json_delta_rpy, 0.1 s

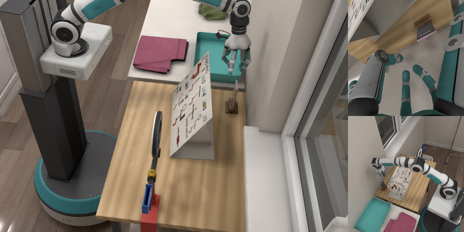R 766 90 1091, 14 -22 -97, 98 16 10, 30, tips 0 -23 146, 112 -36 130, 14 18 146, -13 18 147, -113 -37 129. Base. Camera 740 -1163 2045, -12 68 -72, 97 23 4

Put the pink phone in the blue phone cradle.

{"arm": {"position": {"x": 3.8, "y": 9.2, "z": -16.3}, "rotation": {"roll": -0.7, "pitch": 1.7, "yaw": -0.9}}}
